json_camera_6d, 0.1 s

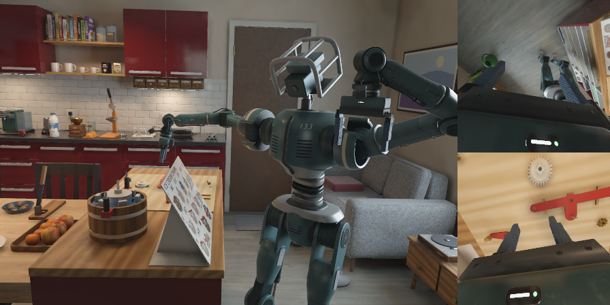R -349 34 1759, -19 96 19, -2 -20 98, 60. L 342 -23 869, -3 98 20, -73 -16 67, 110. Base. Camera 564, 3 -98 -20
{"right": {"position": [-0.349, 0.034, 1.759], "rotation": [-0.981, -0.185, -0.055, -0.017, -0.197, 0.980], "gripper": 0.060}, "left": {"position": [0.342, -0.023, 0.869], "rotation": [-0.684, 0.126, -0.718, -0.729, -0.158, 0.667], "gripper": 0.110}, "base": [0.000, 0.000, 0.000]}

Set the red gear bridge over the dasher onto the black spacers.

{"right": {"position": [-0.344, 0.036, 1.812], "rotation": [-0.983, -0.177, -0.056, -0.019, -0.202, 0.979], "gripper": 0.060}, "left": {"position": [0.341, -0.024, 0.869], "rotation": [-0.684, 0.126, -0.718, -0.729, -0.158, 0.667], "gripper": 0.110}, "base": [0.000, 0.000, 0.000]}
